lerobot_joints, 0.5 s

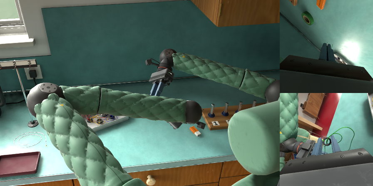R joints 83 27 -77 81 -36 91 -42, 764 38 186, -68 56 -47, 72 41 -56, 28. L joints 104 27 -107 127 47 -83 141, 691 -28 105, 73 -2 -68, -37 82 -43, 2. Torso joints 635. Camera -200 372 889, 80 -22 -56, -28 -96 -2
{"right_j1.pos": 83.3, "right_j2.pos": 26.6, "right_j3.pos": -77.3, "right_j4.pos": 81.1, "right_j5.pos": -36.0, "right_j6.pos": 91.4, "right_j7.pos": -42.2, "right_grip.pos": 25, "left_j1.pos": 104.4, "left_j2.pos": 27.3, "left_j3.pos": -107.1, "left_j4.pos": 127.4, "left_j5.pos": 46.6, "left_j6.pos": -83.4, "left_j7.pos": 141.4, "left_grip.pos": 2, "t1.pos": 634.6}

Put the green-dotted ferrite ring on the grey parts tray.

{"right_j1.pos": 83.3, "right_j2.pos": 26.7, "right_j3.pos": -77.3, "right_j4.pos": 81.1, "right_j5.pos": -35.9, "right_j6.pos": 91.4, "right_j7.pos": -42.2, "right_grip.pos": 0, "left_j1.pos": 104.4, "left_j2.pos": 27.3, "left_j3.pos": -107.1, "left_j4.pos": 127.4, "left_j5.pos": 46.6, "left_j6.pos": -83.4, "left_j7.pos": 141.4, "left_grip.pos": 20, "t1.pos": 634.6}
